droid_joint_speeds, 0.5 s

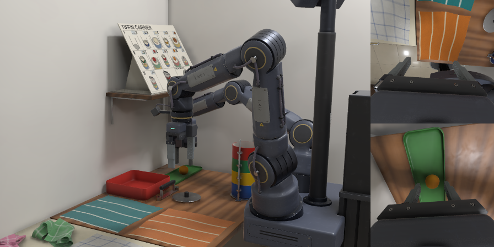R joints 4 63 -22 46 0 68 77, 644 -345 61, 0 0 -100, -100 2 0, 61. L joints -23 0 -16 116 -21 69 16, 339 236 247, 0 0 -100, 0 -100 0, 110. Torso joints 516. Base. Camera -339 1480 625, 46 -87 -18, -88 -47 1

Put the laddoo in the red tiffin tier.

[0.03, 0.08, 0.01, 0.00, 0.01, -0.08, 0.00, 0.48, 0.00, 0.00, 0.00, 0.00, 0.00, 0.00, 0.00, 0.00, 0.000, 0.000, 0.000, 0.000]
